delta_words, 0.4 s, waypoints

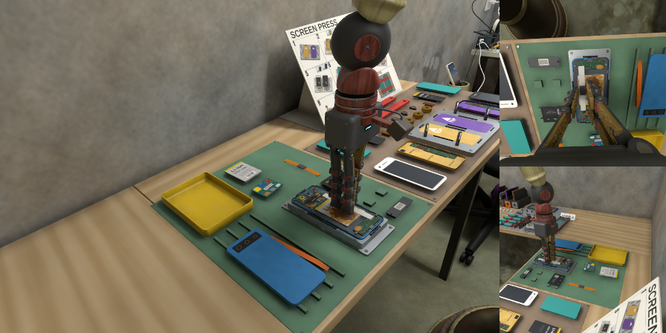R 147 392 505, -1 100 0, -75 -1 -67, 18. Camera 437, -5 52 85, 100 9 0

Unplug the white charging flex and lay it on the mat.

R down 2 tipaway 0 close 9
